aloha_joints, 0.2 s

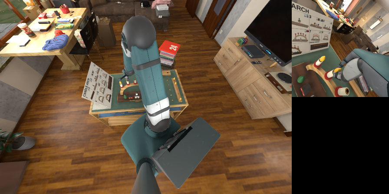R joints 14 25 128 -11 0, 535 -99 1040, 0 0 -100, 97 -23 0, 5, tips 16 33 125, 17 59 126, 6 45 70. Torso joints 775. Base. Camera -9 131 1709, 38 -31 -87, -63 -77 0
[0.237, 0.443, 2.236, -0.187, -0.005, 0.05, 0.016, 0.033, 0.125, 0.017, 0.059, 0.126, 0.006, 0.045, 0.070, 0.775, 0.000, 0.000, 0.000]

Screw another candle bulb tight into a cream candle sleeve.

[0.237, 0.444, 2.236, -0.187, -0.005, 0.05, 0.016, 0.031, 0.124, 0.015, 0.062, 0.126, 0.006, 0.045, 0.070, 0.775, 0.000, 0.000, 0.000]
